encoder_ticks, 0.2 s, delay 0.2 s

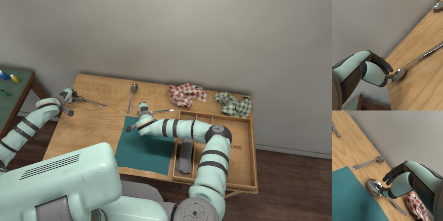R joints 72 31 -88 98 34 -76 115, 520 6 52, 25 6 -97, 94 24 26, 16, tips 13 25 104, 18 53 105, 3 53 105. L joints 18 54 -20 100 41 -53 50, 543 361 52, 26 0 -97, -97 0 -26, 8, tips 13 -31 103, 18 -50 104, 3 -52 105. Torso joints 269. Base. Camera 52 -138 985, 47 3 -88, 14 -99 3
2870,2405,1044,3166,2437,1181,3352,16,13,25,104,18,53,105,3,53,105,2254,2660,1823,3182,2513,1447,2613,8,13,-31,103,18,-50,104,3,-52,105,269,0,0,2048

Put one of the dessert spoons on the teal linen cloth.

2868,2405,1040,3161,2429,1193,3347,16,13,25,104,18,53,105,3,53,105,2256,2655,1820,3174,2509,1451,2610,16,12,-25,104,18,-54,106,3,-54,106,269,0,0,2048
